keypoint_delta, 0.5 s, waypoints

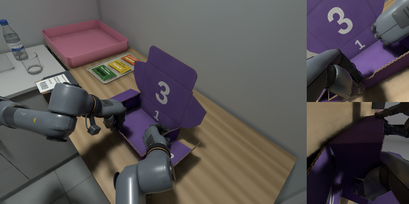R 79 507 335, 61 58 55, -67 -1 75, 0, tips 16 38 124, 24 54 124, 6 52 124, -13 51 119. L -91 486 361, 3 100 2, -69 4 -72, 0, tips 16 -36 124, 24 -50 124, 6 -52 125, -13 -52 121. Base. Camera 551, 5 70 71, 100 -8 0

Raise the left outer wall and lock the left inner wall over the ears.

R499502500502500496503500497t503515495i499492497m500494497r500498500 L505503505496500497496501496t503480493i499507497m500506497r500503500 B500500500
